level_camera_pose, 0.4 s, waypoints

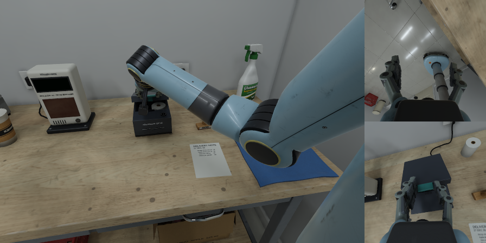R -116 286 613, -11 67 73, 99 13 4, 41. L -582 201 31, 0 100 0, 58 0 81, 104. Camera 428, 0 55 83, 100 0 0
R471571403489567573599513504041 L354550258500600500558500581104

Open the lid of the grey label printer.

R468557418491580559599510501037
